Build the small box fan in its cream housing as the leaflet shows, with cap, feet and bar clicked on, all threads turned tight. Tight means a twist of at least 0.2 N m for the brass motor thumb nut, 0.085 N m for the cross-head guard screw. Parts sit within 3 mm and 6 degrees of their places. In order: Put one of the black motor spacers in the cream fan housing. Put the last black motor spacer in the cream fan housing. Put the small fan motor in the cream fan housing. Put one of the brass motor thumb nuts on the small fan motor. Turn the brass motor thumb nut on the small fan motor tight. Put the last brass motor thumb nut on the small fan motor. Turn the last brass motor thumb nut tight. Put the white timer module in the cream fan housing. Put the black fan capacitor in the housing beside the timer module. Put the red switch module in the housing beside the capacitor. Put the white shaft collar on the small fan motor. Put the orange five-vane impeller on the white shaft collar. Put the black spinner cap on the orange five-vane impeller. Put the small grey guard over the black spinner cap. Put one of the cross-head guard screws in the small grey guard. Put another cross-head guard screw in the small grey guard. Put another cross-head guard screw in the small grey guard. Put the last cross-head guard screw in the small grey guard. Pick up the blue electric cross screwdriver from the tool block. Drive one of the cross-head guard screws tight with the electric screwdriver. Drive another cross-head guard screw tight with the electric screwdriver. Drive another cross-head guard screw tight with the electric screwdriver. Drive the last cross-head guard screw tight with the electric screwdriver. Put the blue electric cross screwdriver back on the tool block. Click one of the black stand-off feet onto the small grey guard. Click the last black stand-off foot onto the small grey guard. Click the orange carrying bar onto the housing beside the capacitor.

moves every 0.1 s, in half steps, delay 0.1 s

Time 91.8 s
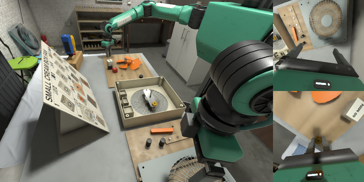C541 R451621492500600499462499408024e525540545 L535574283501600500486500401110e628533280

R510432487
R519420473500498500500
R536424449500486500500
R549438429502474499500
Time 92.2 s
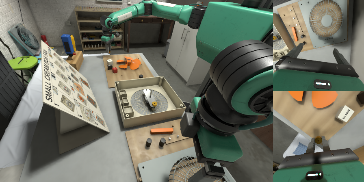C541 R453607488500600499463499407024e526536546 L535574283501600500486500401110e628533280

R559456414502464499500e485482478
R561472409500462500500e484484476
R565484408499462498500e479490469
R565492408499462498500e478492466
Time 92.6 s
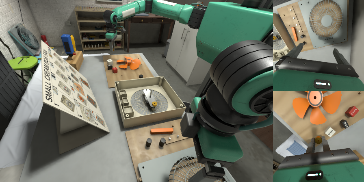C541 R465599470499600499487499401024e523533542 L535574283501600500486500401110e628533280

R565496408499460498500
R565498408500460500500
R564496406498462501500
R566498407498462501500
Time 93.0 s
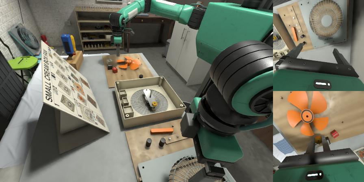C541 R478599451500600500516500401024e518532533 L535574283501600500486500401110e628533280

R565498408499462498500
R565498408500460500500e469492426
R563498408500462500500
R565496408498462501500
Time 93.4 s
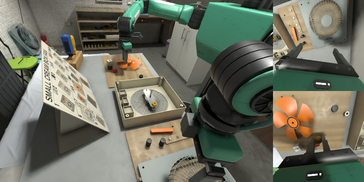C541 R491599431500600500543500410024e512531520 L535574283501600500486500401110e628533280

R565498408497462499500
R563498408500460500500
R563498408500460500500e481498402
R564500406500462500500e485496403
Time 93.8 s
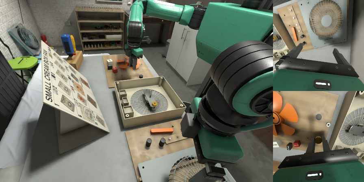C541 R504599412500600500566500425024e507531502 L535574283501600500486500401110e628533280

R565508408498462501500e490504399
R562516411498462501500e495510401
R557528417497462499500
R549540429499466498500
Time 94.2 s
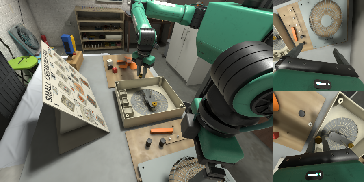C541 R516601392500600499584500446024e506532482 L535574282501600500486500401110e628533280

R534542454500472500500
R517538478498482501500
R505522496498490501500
hold
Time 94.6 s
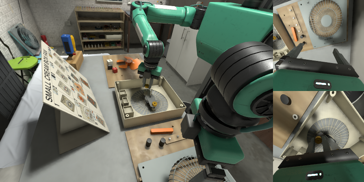C541 R522610383501600499592499461024e506537474 L535574282501600500486500401110e628533280

hold
hold
hold
hold
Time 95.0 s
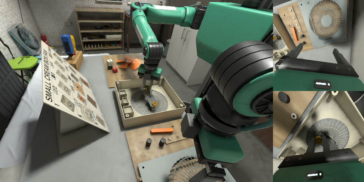C541 R522610383500600499593499462024e506537474 L535574282501600500486500401110e628533280

R500498504
R500498506
hold
hold
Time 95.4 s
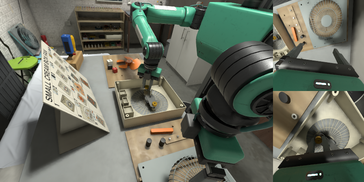C541 R522610384500600499593499462024e506537474 L535574282501600500486500401110e628533280

R501498502
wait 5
R501500502
R503504501
R503506501
R503506501
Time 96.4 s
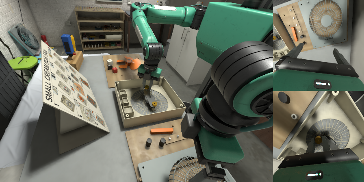C541 R522611383500600499593499462024e506537474 L535574282501600500486500401110e628533280

R501506502
R501508502
R501506502
hold
